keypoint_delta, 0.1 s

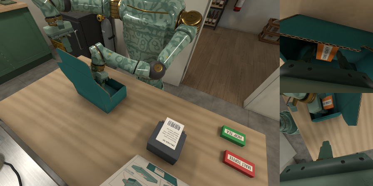R -362 348 612, 10 99 -7, -59 1 -81, 0. L -234 523 495, -21 94 -28, 81 1 -59, 69. Base. Camera 550, 2 74 67, 100 -2 0

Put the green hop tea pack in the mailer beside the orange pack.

R500500500503500503498500496 L500486499500501501500501501 B500500500
